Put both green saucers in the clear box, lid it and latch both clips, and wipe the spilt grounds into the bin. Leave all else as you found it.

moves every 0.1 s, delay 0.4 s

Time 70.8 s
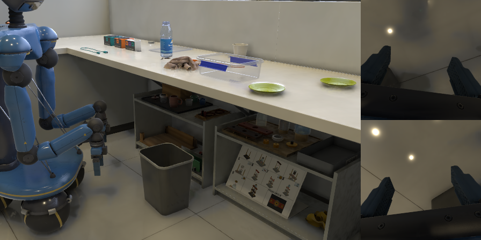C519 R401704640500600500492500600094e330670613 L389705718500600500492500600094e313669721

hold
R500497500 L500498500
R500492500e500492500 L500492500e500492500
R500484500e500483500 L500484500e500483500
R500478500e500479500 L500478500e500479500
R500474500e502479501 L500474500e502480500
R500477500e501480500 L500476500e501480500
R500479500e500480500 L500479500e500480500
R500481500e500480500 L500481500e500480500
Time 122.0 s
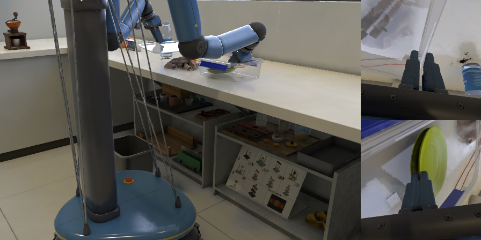C519 R555576641465571561464430562012e511541558 L476556707538588528441500581012e427544626

R500498499499500500500
R501496498498500499500
R503491496496500498500
R504485493495500497500
R504477492495500497500 L503499498500502500500
R504470492496500498500 L508497493500504499500
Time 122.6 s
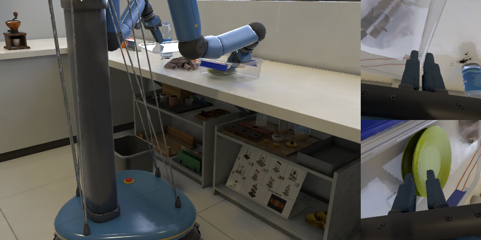C519 R555576641466573559464431563021e511541558 L476556707538588528441500581012e427544626

R505466492497500499500 L516495487499508499500
R505466492497500499500 L525493481499513499500
R504472493498500499500 L530492477499516499500
R503481495499500499500 L532493475499517499500
R502488497500500498479 L532494476499517499500
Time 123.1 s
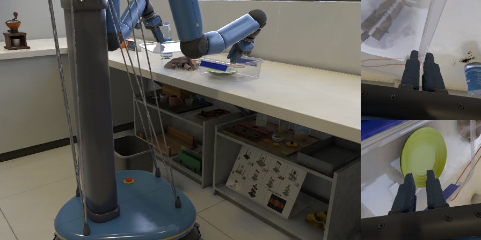C519 R557564637469579553461438568021e514540560 L478556705540588526445500583012e427544627

R502491497501499497500 L531495476500516499500
R504490494504498494500 L531496475500516499500
R507487490506498490500 L531497475499517499500
R510485487507498487500 L530498475499517499500
R510486485507497486500 L530499475500516500500
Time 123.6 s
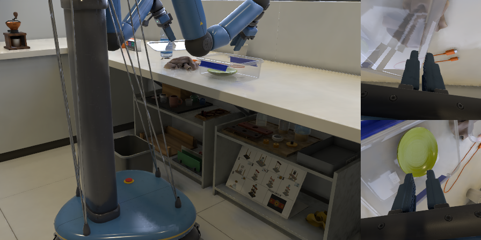C519 R559552634472581552459441570021e517539562 L495552693546588512473501596012e429544631

R510487482505497485500 L530499475500516500500
R510489480504496485500 L530499475500517500500
R510490478502495485500 L530499476500517500500
R511490475501495486500 L530498476500516500500
R511487475501495486500 L530498475500516500500
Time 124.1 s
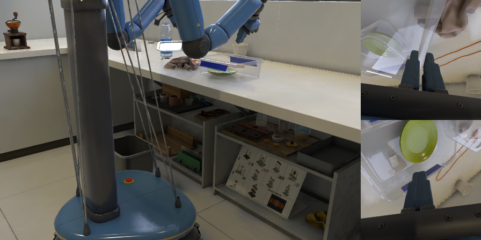C519 R564545627487579560443445561000e513541556 L512551678548588497504501600012e435544637

R510484476502495486500 L530497475500516500500
R509484476502495486500 L529497476500516499500
R509487475501495485500 L529497475500517499500
R509493474499495486500 L529497475500517500500
R509500473497494487500 L529497475500516500500
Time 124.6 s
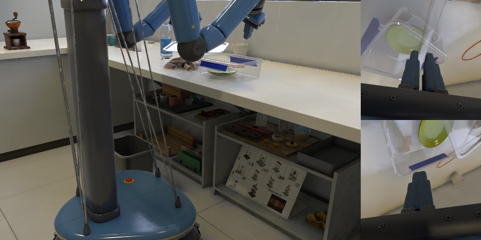C519 R570538614504578563424461553000e510542552 L529551665544588483535501594012e447542641

R508506473496494487500 L529497475500516500500
R507510473495494487500 L528497476500516500500
R506509477495495490500 L523498479500514500500
R504507484496497493500 L517499485500510500500
R502504491497498496500 L510499492499505500500
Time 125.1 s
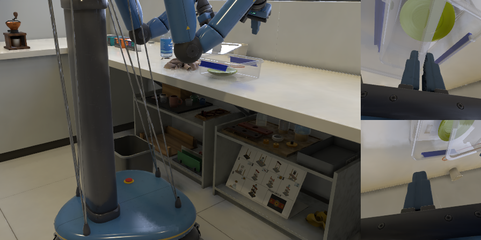C519 R575534600518576563412484544000e506543548 L546550651536588470563500577012e462537644

R500502497 L503499497
hold
L499499500500500500500
hold
R499500503500499501500 L502501502
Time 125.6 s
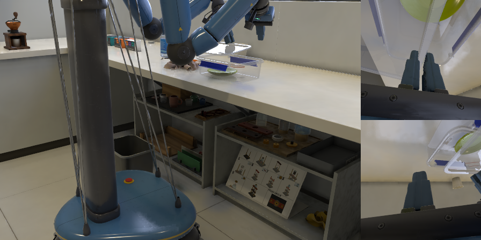C519 R577538590524577559408500538000e502544546 L556549642530588464577500564012e470534644

R497502509501498502500 L506503505
R493504519501495505500 L512506510499500501500
R489507530502492508500 L518508515498500502500
R486509536502491509500 L522510518498500502500
R485510537502491510500 L523511519498500502500
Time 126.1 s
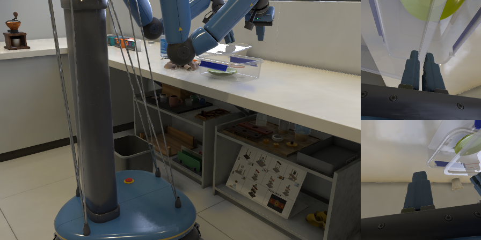C519 R577538591523577560407499537000e502544546 L556550643530588464577500564012e471533644

R485510537502490510500 L522511518499500502500
R485509537502490510500 L520510517499500502500
R484507537503490510500 L515511514
R484506537503490510500 L508512507
R485507537502490510500 L502511502500500500500
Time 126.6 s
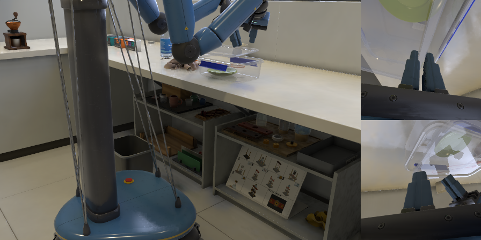C519 R570543609501577564404483522000e508543550 L567555651526588460577506563012e481526650

R484509536502490509500 L500508500
R484511535503491509500 L500506500
R485512534503491509500 L499505500
R487511528502492508500 L500504500
R491508519501495506500 L500504500
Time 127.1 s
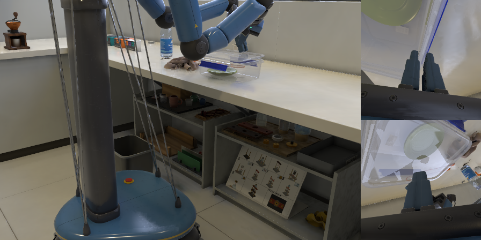C519 R561548630474572564407464502000e515540558 L573562656525588459577507563012e484523652

R495507510501497503500
R498507504
R500509501
R500514499
R500515499
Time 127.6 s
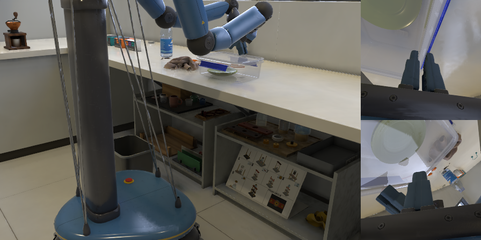C519 R555554645455565561414451488000e519538564 L573564656524588459577508563012e484523652

R500513500
R500511500
R500510499
R500509499
R500511499
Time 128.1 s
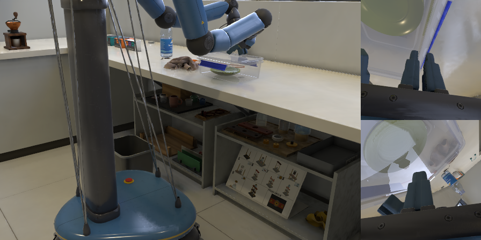C519 R554561646454564562414451487000e518539563 L573564656525588459577507563012e484523652

R500513500
R500514499
R500515499
hold
hold
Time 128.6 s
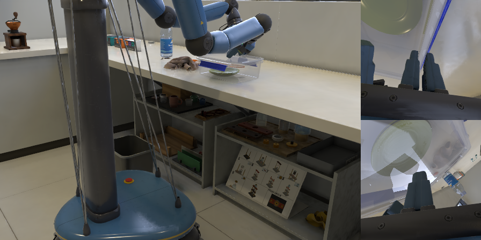C519 R554564646454563563414451487000e518539563 L573564656525588459577507563012e484523652

L502501501
hold
hold
hold
L501501501500500500514
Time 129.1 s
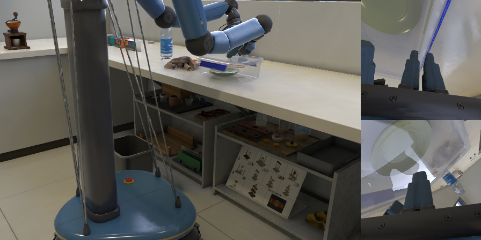C519 R554564646454562563414451486000e518539563 L573564656525588460577507563012e485523652

hold
hold
hold
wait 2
L502499501
L501494500
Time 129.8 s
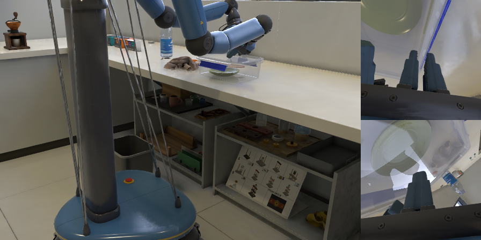C519 R554564646454562563414451486000e518539563 L573564656525588460577507563026e484523652

L501490500
L501489500499500501500
L502490502499499501540
L502495505498497502540
L501499509496495504540
